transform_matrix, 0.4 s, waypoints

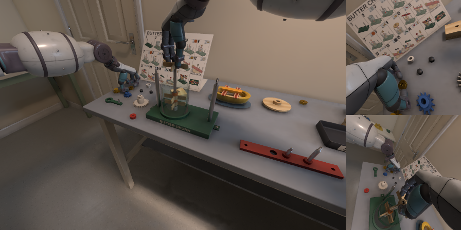R 696 254 233, 0 0 -100, 60 80 0, 25, tips 21 34 153, 34 81 154, 9 79 155. L 805 587 3, 0 0 -100, -100 9 0, 23, tips 24 -28 133, 25 -88 135, 9 -54 93. Base. Camera 261 39 372, 71 36 -61, 45 -89 0
right matrix: -0.797 0.604 -0.001 0.696 0.604 0.797 -0.004 0.254 -0.002 -0.004 -1.000 0.233; gripper: 0.025; thumb: 0.021 0.034 0.153; index: 0.034 0.081 0.154; middle: 0.009 0.079 0.155
left matrix: -0.085 -0.996 -0.004 0.805 -0.996 0.085 0.003 0.587 -0.003 0.005 -1.000 0.003; gripper: 0.023; thumb: 0.024 -0.028 0.133; index: 0.025 -0.088 0.135; middle: 0.009 -0.054 0.093
base: 0.000 0.000 0.000

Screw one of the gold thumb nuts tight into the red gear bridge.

right matrix: -0.797 0.604 -0.001 0.694 0.604 0.797 -0.003 0.254 -0.001 -0.003 -1.000 0.181; gripper: 0.010; thumb: 0.023 0.048 0.150; index: 0.033 0.075 0.152; middle: 0.009 0.072 0.152
left matrix: -0.085 -0.996 -0.002 0.805 -0.996 0.085 0.003 0.587 -0.003 0.002 -1.000 -0.002; thumb: 0.024 -0.029 0.133; middle: 0.009 -0.054 0.092
